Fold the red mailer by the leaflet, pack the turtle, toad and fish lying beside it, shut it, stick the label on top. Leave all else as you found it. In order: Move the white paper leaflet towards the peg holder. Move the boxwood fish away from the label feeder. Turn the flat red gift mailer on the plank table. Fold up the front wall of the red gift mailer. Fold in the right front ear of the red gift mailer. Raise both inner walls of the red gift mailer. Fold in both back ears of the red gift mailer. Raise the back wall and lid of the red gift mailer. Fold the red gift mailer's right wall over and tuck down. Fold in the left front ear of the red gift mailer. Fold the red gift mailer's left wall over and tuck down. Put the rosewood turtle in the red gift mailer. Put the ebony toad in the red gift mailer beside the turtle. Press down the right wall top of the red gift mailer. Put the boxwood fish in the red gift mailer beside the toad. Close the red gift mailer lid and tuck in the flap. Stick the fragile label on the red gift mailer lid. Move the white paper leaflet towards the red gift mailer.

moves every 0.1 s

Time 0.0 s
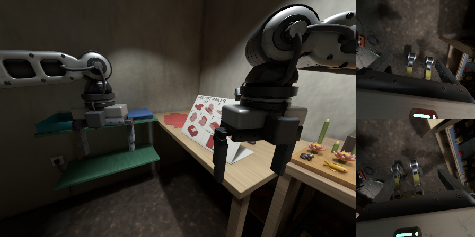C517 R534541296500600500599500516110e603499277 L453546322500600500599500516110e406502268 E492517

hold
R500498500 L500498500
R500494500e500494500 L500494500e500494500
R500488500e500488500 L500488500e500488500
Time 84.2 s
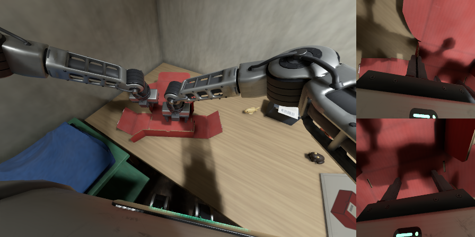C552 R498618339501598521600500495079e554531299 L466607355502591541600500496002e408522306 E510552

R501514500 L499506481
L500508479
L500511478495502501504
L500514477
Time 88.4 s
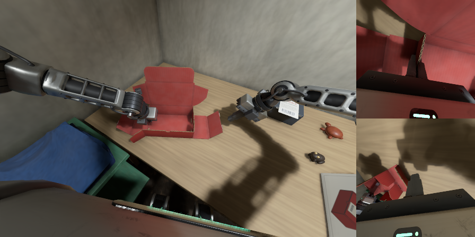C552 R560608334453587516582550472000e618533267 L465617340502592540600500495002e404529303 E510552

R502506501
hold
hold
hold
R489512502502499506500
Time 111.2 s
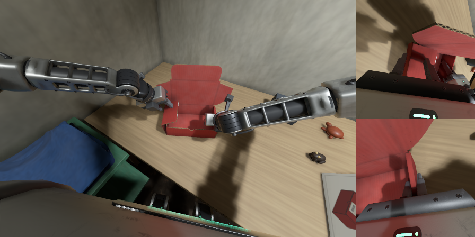C552 R542613339504577564600500493009e595527288 L488597342542583537590457495044e400530300 E510552

L507506500
L512503500501499500500
L515502500
L513502499
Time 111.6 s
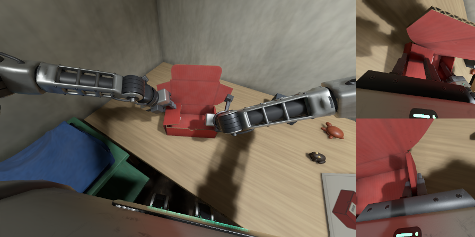C552 R542613339504577564600500493009e595527288 L492599342542582540590456495044e403532302 E510552

L508504499503499503500
L503506500506498507500
L502508501506498510500
L501510501506498511500
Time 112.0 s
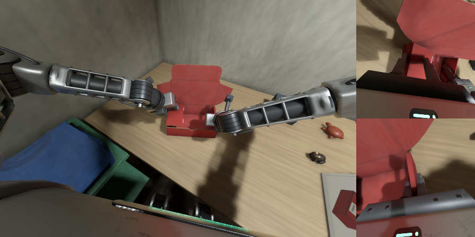C552 R543613339505577564600500493009e595527289 L494600342533582547594465495044e408534306 E510552

L501512501508498511500
L500513501509498510500
L500508500505498506500
hold
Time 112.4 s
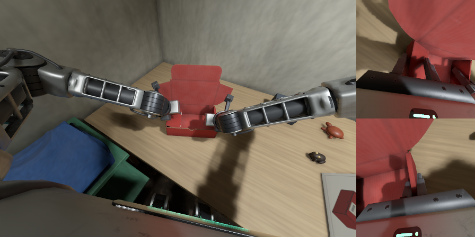C552 R542613339505577564600500493009e595527289 L494604342521580556597478494044e415536309 E510552

hold
L497509501504500506500
L493516502508499512500
L491515504509499514500
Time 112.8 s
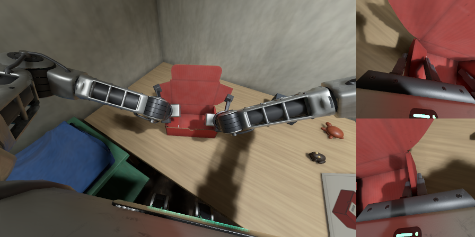C552 R542613339504577564600500493009e595527288 L493607342513578561599488494044e418538310 E510552

L489509506508499512500
L492505505505500508500
hold
hold
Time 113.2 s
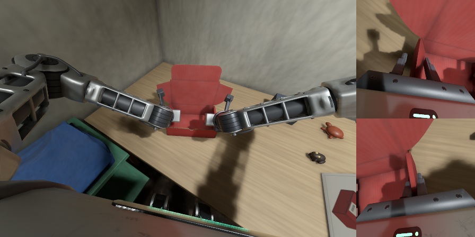C552 R542613339504577564600500493009e595527289 L490610343505574567600500494044e422540312 E510552

hold
L498503503500499500460
L498505503500499500460
L497505502500499501461
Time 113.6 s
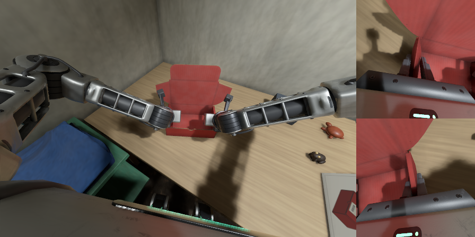C552 R542613339504577564600500493009e595527289 L490610343505574567600499494014e422540312 E510552

L498503501
L500503501
L500504501
L500508501
